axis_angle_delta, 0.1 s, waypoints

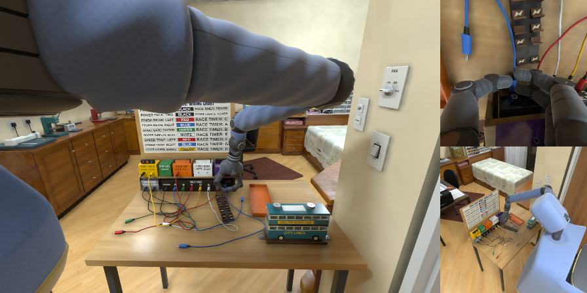R 783 -485 23, 10 19 -98, 2 98 20, 2, tips 0 -14 159, 15 10 160, -15 13 161. Base. Camera -122 -425 556, 95 -4 -31, -5 -100 -2

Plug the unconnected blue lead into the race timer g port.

position: -0.1 0.0 0.0; rotation: 0.51 -0.86 -0.01 0.6; gripper: 2.2; thumb: 0.0 -1.0 -0.1; index: 0.0 1.2 0.0; middle: 0.0 0.9 -0.1
base: 0.0 0.0 0.0
